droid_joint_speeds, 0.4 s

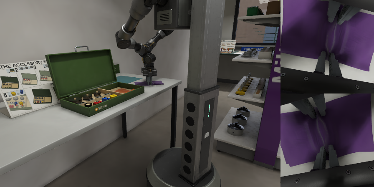R joints 68 0 -126 65 -47 2 13, 460 -56 16, -11 8 -99, 56 83 0, 10. L joints 53 2 -104 81 -60 -39 128, 381 -5 15, 12 -8 -99, -56 -83 0, 11. Torso joints 945. Base. Camera -723 967 391, 75 -59 -30, -62 -78 -2

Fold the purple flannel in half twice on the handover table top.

[0.00, 0.01, 0.00, 0.00, 0.01, 0.02, -0.01, 0.94, 0.00, 0.01, 0.00, 0.02, 0.01, -0.01, 0.00, 0.94, 0.000, 0.000, 0.000, 0.000]
